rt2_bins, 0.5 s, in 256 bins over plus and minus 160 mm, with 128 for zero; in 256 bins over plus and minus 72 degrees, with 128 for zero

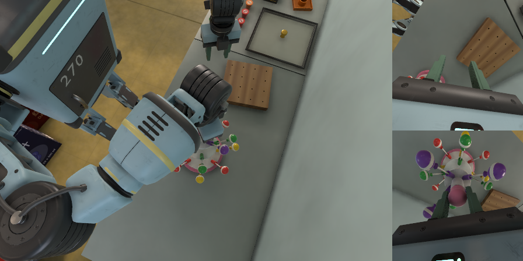R 476 -58 1073, 0 0 -100, -70 71 0, 35. L 417 231 1011, -1 0 -100, 85 53 -1, 50. Base. Camera 532 -232 1609, -13 29 -95, 93 37 -1

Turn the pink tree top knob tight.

0 128 128 129 129 128 21 186 128 128 128 128 128 128 138 128 128 128
